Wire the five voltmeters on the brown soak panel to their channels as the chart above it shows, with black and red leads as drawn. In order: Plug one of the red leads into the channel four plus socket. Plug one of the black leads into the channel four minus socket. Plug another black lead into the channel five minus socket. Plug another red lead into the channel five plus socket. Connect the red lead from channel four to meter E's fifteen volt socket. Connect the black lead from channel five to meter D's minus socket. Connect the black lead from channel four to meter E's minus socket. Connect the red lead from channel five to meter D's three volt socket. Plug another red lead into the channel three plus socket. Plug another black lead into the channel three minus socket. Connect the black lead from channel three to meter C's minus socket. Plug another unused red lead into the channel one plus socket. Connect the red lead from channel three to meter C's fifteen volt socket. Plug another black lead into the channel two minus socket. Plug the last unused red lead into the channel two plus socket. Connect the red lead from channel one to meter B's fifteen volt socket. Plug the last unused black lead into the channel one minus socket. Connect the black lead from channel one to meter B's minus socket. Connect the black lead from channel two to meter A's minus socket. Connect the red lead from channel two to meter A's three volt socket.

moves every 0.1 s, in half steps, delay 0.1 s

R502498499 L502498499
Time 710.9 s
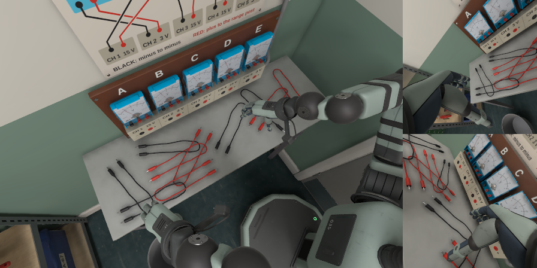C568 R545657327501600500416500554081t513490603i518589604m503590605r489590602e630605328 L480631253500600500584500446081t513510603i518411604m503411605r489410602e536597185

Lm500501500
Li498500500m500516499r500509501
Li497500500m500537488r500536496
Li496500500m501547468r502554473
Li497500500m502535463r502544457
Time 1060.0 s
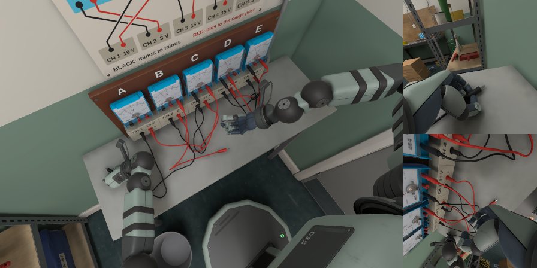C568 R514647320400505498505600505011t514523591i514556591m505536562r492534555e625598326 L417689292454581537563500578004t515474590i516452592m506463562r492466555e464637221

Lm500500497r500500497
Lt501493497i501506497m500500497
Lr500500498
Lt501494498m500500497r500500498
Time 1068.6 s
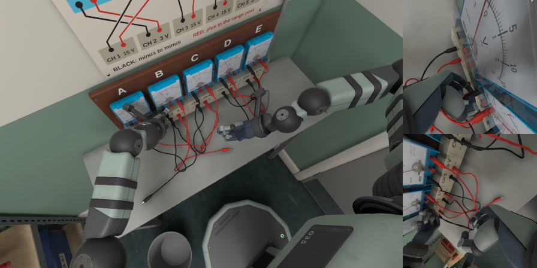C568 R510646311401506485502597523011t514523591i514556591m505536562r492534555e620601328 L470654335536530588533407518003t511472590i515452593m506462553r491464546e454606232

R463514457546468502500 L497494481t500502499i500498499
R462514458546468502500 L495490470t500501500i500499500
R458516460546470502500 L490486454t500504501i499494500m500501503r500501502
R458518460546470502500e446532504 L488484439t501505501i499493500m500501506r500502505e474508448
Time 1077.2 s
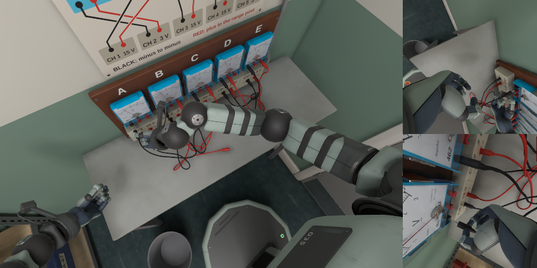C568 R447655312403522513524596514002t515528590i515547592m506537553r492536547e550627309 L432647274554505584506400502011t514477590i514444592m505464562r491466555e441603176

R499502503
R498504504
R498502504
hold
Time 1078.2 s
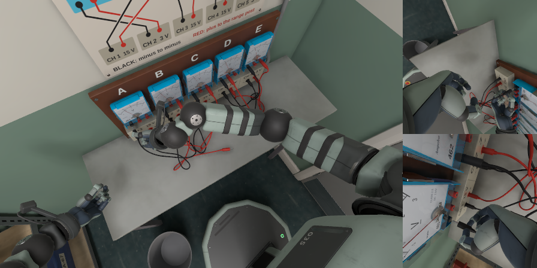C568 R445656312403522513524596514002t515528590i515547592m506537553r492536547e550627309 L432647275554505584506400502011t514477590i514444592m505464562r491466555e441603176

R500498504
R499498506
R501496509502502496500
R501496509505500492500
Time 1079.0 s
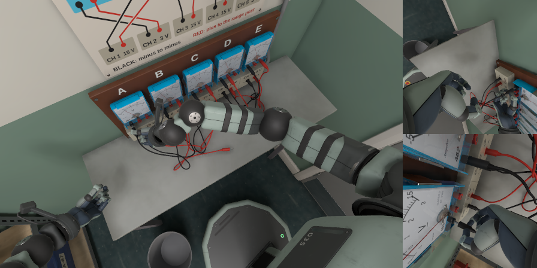C568 R444656314403521513523596513002t515528590i515547592m506537553r492536547e550626310 L432647274554505584506400502011t514477590i514444592m505464562r491466555e441603176

Rt502514493i503487492
Rt502515492i503485491
Rt502517491i502484489
Ri504483489
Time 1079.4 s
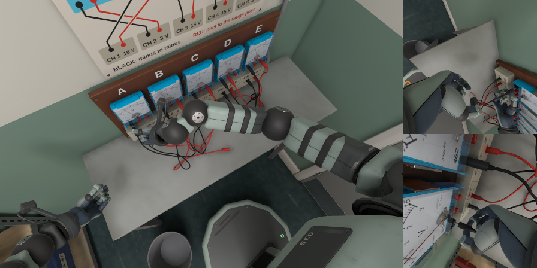C568 R445656315403519512520597512001t514528590i515547592m506537553r492536547e551627310 L432647274554505584506400502011t514477590i514444592m505464562r491466555e441603176

hold
R500498507498502504500t503517490
R499496513494502509500
R500496519496500505500
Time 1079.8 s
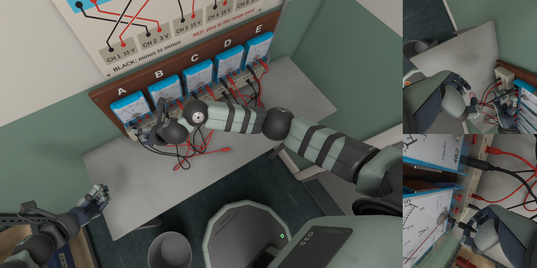C568 R445656315402518512520597512001t514529590i515547592m506537553r492536547e552627310 L432647274554505584506400502011t514477590i514444592m505464562r491466555e441603176

R501496521505500492500
R499494524512502481500
R497496525516502476500
R497496528
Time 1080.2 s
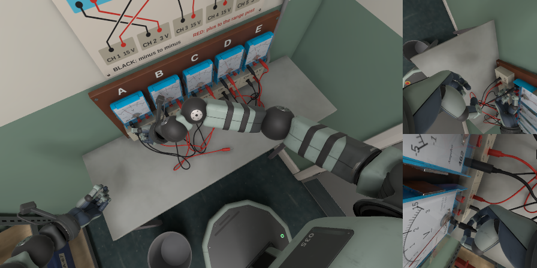C568 R444656316403522512524596514001t512529590i515547592m506537553r492536547e549624310 L432646274554505584507400501011t514477590i514444592m505464562r491466555e441603176

R497496528497504507500
R497496528491504515500
hold
hold
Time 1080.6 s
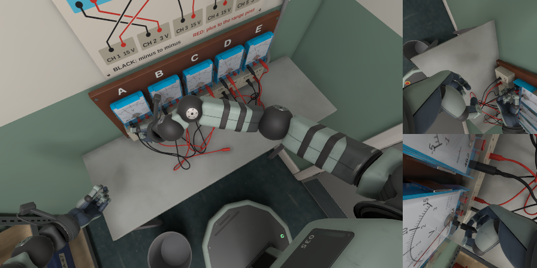C568 R444656317404524512525596514001t510529589i515548592m506537553r492536547e548623310 L432646274554505584506400501011t514477590i514444592m505464562r491466555e441603176

hold
R499498510
R501498502
R500498507
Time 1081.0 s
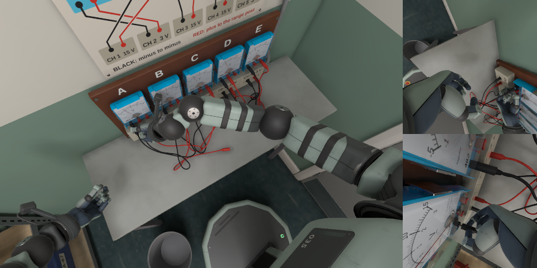C568 R444656317403523512524596514001t510529589i515548592m506537553r492536547e549623310 L432647274554505584506400501011t514477590i514444592m505464562r491466555e441603176

R499498517
R499496524
R497496528
R495496529
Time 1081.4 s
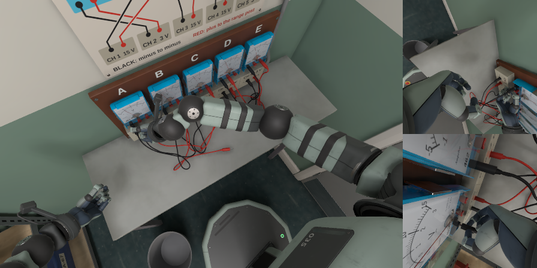C568 R444656317403523512524596514001t510529589i515548592m506537553r492536547e549623310 L432646274554505584507400501011t514477590i514444592m505464562r491466555e441603176

R494496528
R495496527
R497494525
R502494525
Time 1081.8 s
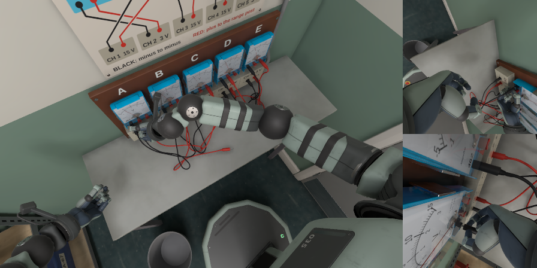C568 R443656318403523512524596514001t510529589i515548592m506537553r492536547e548622310 L432647274554505584506400501011t514477590i514444592m505464562r491466555e441603176

R502496525
R502498525
R501500523
R499500524
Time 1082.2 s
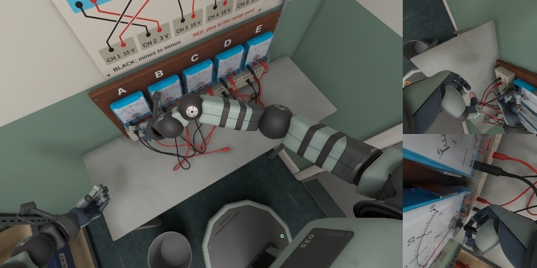C568 R443656319403523512524596514001t510529589i515548592m506537553r492536547e548622311 L432647274554505584506400501011t514477590i514444592m505464562r491466555e441603176

R498500523
R498498523
R499496524
hold
hold
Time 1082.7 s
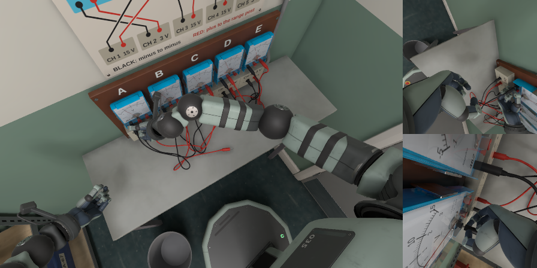C568 R443656319403523512524596514001t510529589i515547592m506537553r492536547e548622310 L432647274554505584507400501011t514477590i514444592m505464562r491466555e441603176

R503498512t504509497i502490495
R506498501t501500500i500499500
R507498496t500499500i500501500
R510498489
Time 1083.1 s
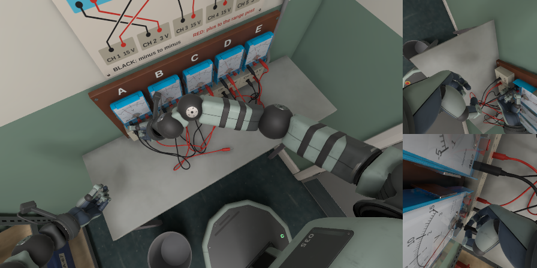C568 R443656319403523513524596514001t510529589i515548593m506537553r492536547e548623310 L432647275554505584506400502011t514477590i514444592m505464562r491466555e441603176

R520496483t500500499i500501499
R533492477t500499499i500501499
R539490475t499495501i499504500e522508512
R540490477t501496501i499505500m500499502r500499502
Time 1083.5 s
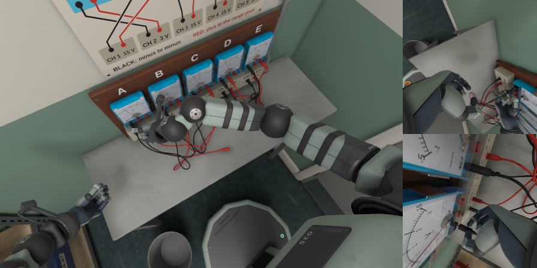C568 R446655316403523513524596514004t510527589i515549592m506537553r492536547e551625311 L432647275554505584506400502011t514477590i514444592m505464562r491466555e441603176

R538490478t503499501m500500505r500498505
R534492479t504501500m500499506r500498506
R522494486m500499506r500499505
Rt502501500m500500504r500500504
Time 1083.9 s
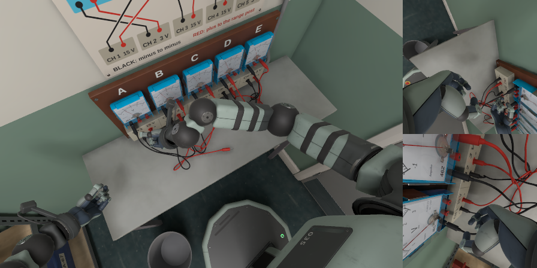C568 R454653311403522513524596514009t512524590i515554592m506537557r492534551e555627313 L432647275554505584506400502011t514477590i514444592m505464562r491466555e441603176

Rm500500503
hold
hold
Rt501498503i499503504
Rt501488511i498514511
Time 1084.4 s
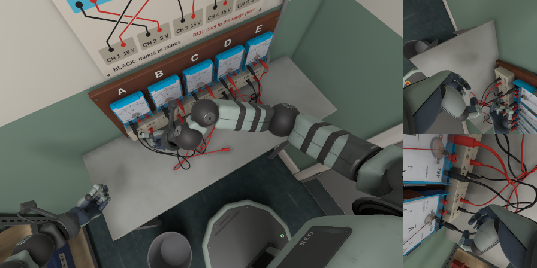C568 R455653311403522513524596514008t514525590i514554592m506536562r492534555e556627313 L432647275554505584506400502011t514477590i514444592m505464562r491466555e441603176

Rt500477514i498527512
Rt499470510i499527507
Rt499477503i501520500
Rt499487499
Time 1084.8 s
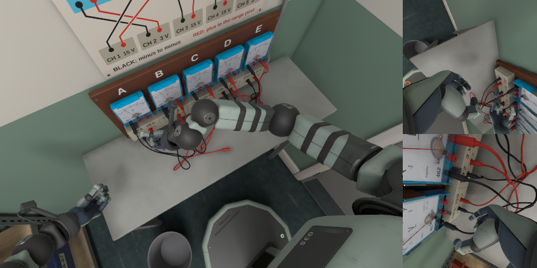C568 R455653311403522513524596514043t514503605i512580605m506536562r492534555e556627313 L432647275554505584506400502011t514477590i514444592m505464562r491466555e441603176

Rt499494498
Rt499497499
hold
Rt500505501i500496500
Rt500509501i499493500
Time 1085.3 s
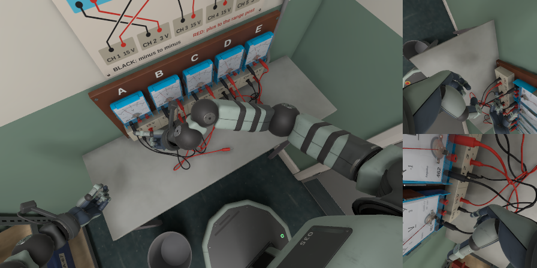C568 R455653311403522513524596514059t513489603i513586605m506536562r492534555e556627313 L432647275554505584506400502011t514477590i514444592m505464562r491466555e441603176

Rt500511501i499491500
Rt500511500i500492499
Rt500511500i500492500
Rt500511500i500491500
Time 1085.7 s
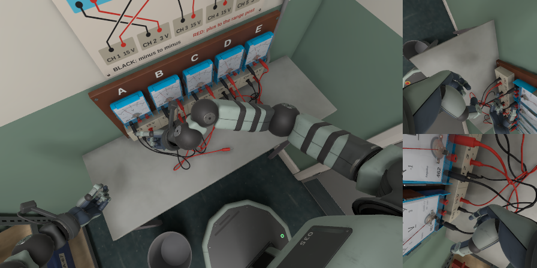C568 R455653311403522513524596514042t513501605i512575605m506536562r492534555e556627313 L432647275554505584506400502011t514477590i514444592m505464562r491466555e441603176

Rt500511500i500489500
Rt500510500i500489500
Rt500509500i500492500
Rt500508500i500495500
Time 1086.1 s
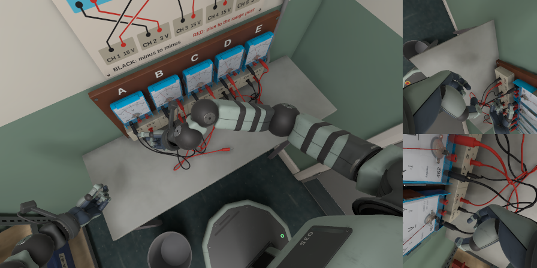C568 R455653311403522513524596514023t513514605i512563606m506536562r492534555e556627313 L432647275554505584506400502011t514477590i514444592m505464562r491466555e441603176

Rt500503500i500496500
Ri500498500
Rt500505499i501492499
Rt500501500i500499500
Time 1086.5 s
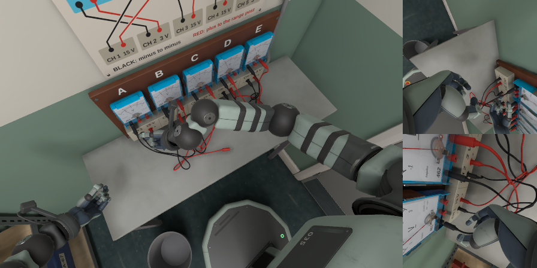C568 R455653311403522513524596514014t513520605i513558606m506536562r492534555e556627313 L432647275554505584506400502011t514477590i514444592m505464562r491466555e441603176

Rt500501500
hold
hold
hold
hold
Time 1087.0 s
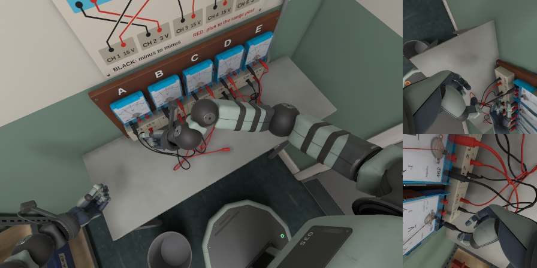C568 R455653311403522513524596514012t513522604i513556606m506536562r492534555e556627313 L432647275554505584506400502011t514477590i514444592m505464562r491466555e441603176

hold
R496500500
R482502505
R470504509
R466506510
R475504506
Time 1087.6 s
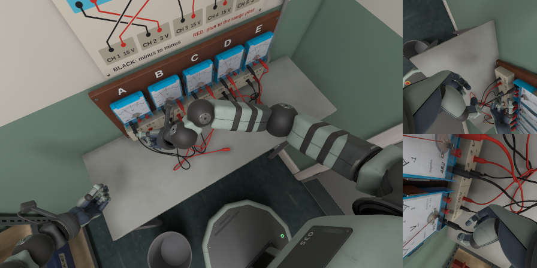C568 R451654312403523513524596513012t513522604i513556606m506536562r492534555e553626312 L432647275554505584506400502011t514477590i514444592m505464562r491466555e441603176

R490502504
R501498502
hold
Rt500503500i500496500
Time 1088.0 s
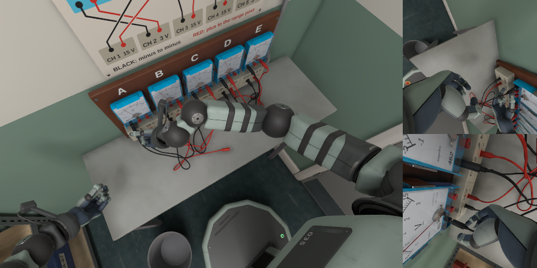C568 R447655313403523513524596514012t513522604i513556606m506536562r492534555e551624311 L432647275554505584506400502011t514477590i514444592m505464562r491466555e441603176

Rt500505500i500494500
hold
Rt500504500i501494500
Rt500504500i501494500
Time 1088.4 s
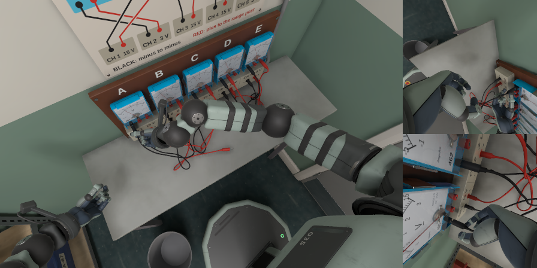C568 R447655313403522513524596514006t513526604i513552606m506536562r492534555e551624311 L432647275554505584506400502011t514477590i514444592m505464562r491466555e441603176

Rt500504500i501494500
Rt500504500i501494499
Rt500505500i500499499
Rt500504499i501493498
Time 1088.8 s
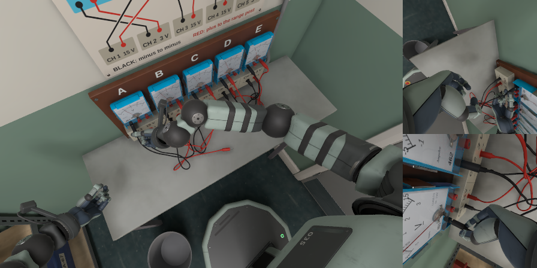C568 R447655313403522513524596514000t513530605i514546606m506536562r492534555e551624311 L432647275554505584506400502011t514477590i514444592m505464562r491466555e441603176

Rt501512495i502485494m500500498r500500498
Rt502519491i504477490m500500497
Rt503520490i505477488r500500498
R503498505t503521490i505477487m500500497r500500498
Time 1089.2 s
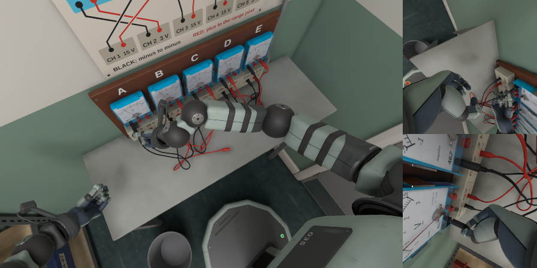C568 R447655312403523513524596514000t513535603i514541605m506536560r492534554e551624311 L432647274554505584506400502011t514477590i514444592m505464562r491466555e441603176

R502496511t504521489i505476485m500500497r500500498
R501496516t505522488i506475484r500500498
R498496520m500500497r500500498
R499496522r500500498
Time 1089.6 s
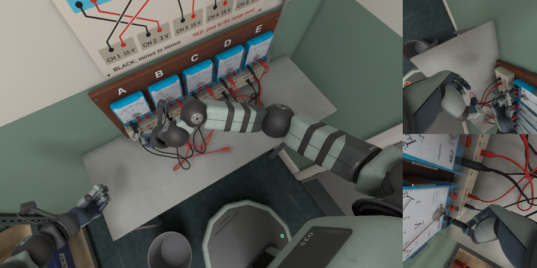C568 R446655313403523512524596514000t509538601i515539604m506536557r492534551e551624311 L432647274554505584506400502011t514477590i514444592m505464562r491466555e441603176

Ri505477485m500500497r500500498
Rt508520490m500501498r500501498
Rr500501498
Rm500501499
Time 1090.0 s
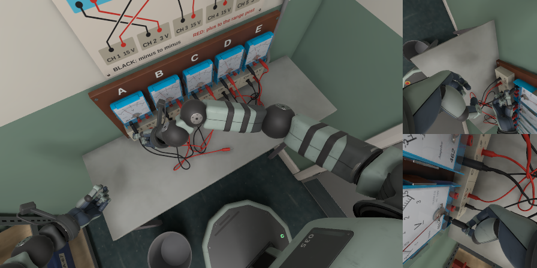C568 R446656313403523512524596514000t508540601i515538603m506537554r492535549e550624311 L432647274554505584506400501011t514477590i514444592m505464562r491466555e441603176

R501494521r500501499
Ri505477485r500501499
R500496519
R497496518
R497496518
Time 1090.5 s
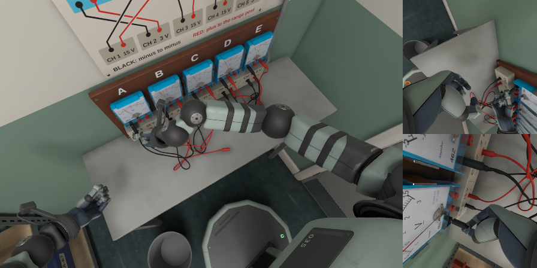C568 R446656313403523512524596514000t508540601i515538603m506538553r492536547e550624311 L432647274554505584506400501011t514477590i514444592m505464562r491466555e441603176

hold
R498496523
R497496528
R495496534
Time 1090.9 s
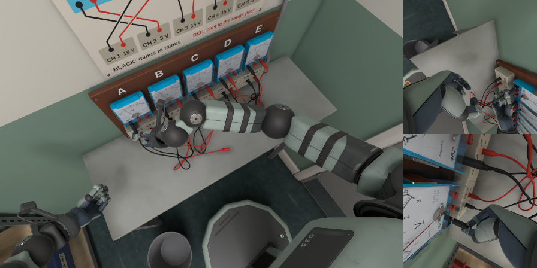C568 R446656313403523512524596514000t507541600i515537603m506538553r492536547e550624311 L432647274554505584506400501011t514477590i514444592m505464562r491466555e441603176

R492496540
R492496540
R495496534
R497492533
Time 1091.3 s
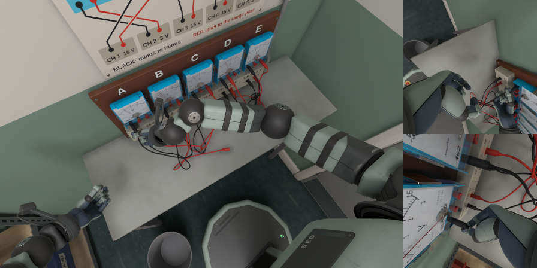C568 R445656314403523511524596514000t507543599i515536603m506538553r492536547e549623311 L432646274554505584506400501011t514477590i514444592m505464562r491466555e441603176

hold
R500490533
R501490535
R501492535
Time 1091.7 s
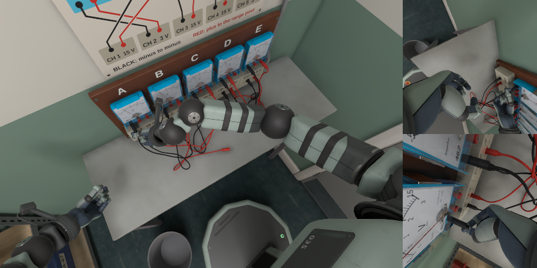C568 R445656314403523511524596514000t507543599i515537603m506538553r492536547e549623311 L432647274554505584506400501011t514477590i514444592m505464562r491466555e441603176

R501494535
R501496535
R498496534
hold
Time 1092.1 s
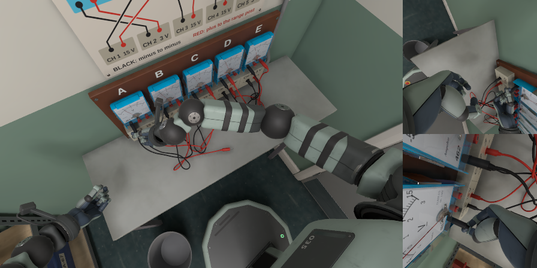C568 R445656314403523511524596514000t507543599i515536603m506538553r492536547e549623311 L432646274554505584506400501011t514477590i514444592m505464562r491466555e441603177

hold
R503496517
R507498503t509515492i505479486
R508498495t507506497i503488493m500500502r500499502
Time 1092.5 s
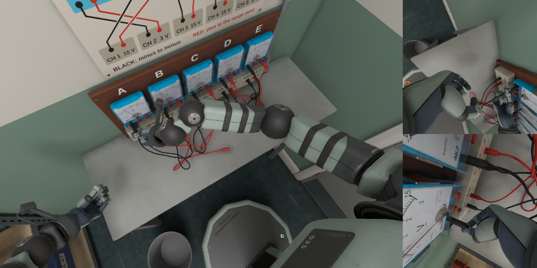C568 R445656314403523512524596514000t508544599i515536603m506538553r492536547e549623311 L432647274554505584506400501011t514477590i514444592m505464562r491466555e441603177

R511496491t505490503i499508501m500500504r500499504
R509496492t503478505i497520503m500498507r500498507
R511496491t503476506i497521503m500499507r500498506
R523496488t505475505i497522504m500500506r500499506
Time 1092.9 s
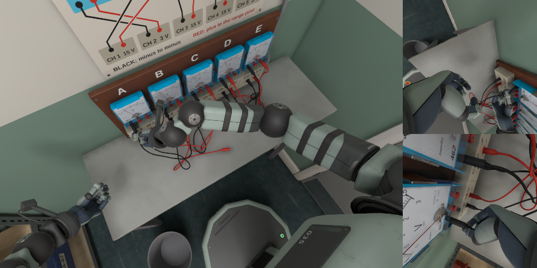C568 R445656313403522513524596513000t508534601i514543603m506536558r492534552e550624311 L432647275554505584506400502011t514477590i514444592m505464562r491466555e441603176

R536492487t504489502i499510501m500500502r500500504
R547492485t502498500i500503500m500500501e528522506
R550490482t501502500r500500499e527524505
R536492487
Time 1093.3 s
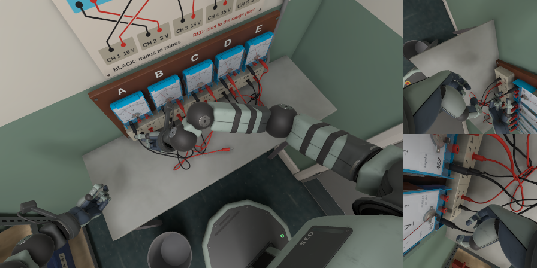C568 R453655310403522513524596514016t513519604i513558605m506536562r492534557e554626312 L432647275554505584506400502011t514477590i514444592m505464562r491466555e441603176

hold
hold
hold
R503498501
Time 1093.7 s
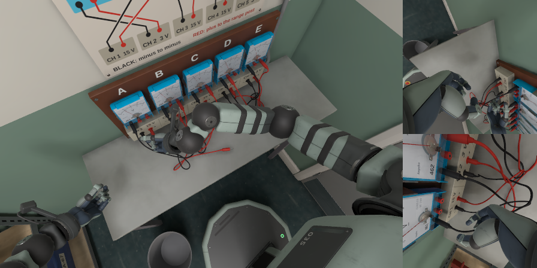C568 R455654308403522513524596514015t513520605i513558605m506536562r492534555e556628312 L432647274554505584506400502011t514477590i514444592m505464562r491466555e441603176

Rt499497500i499505501
Rt499488502i499515502
Rt500477501i500522501
Rt500474498i500525497
Rt501481497i501517497
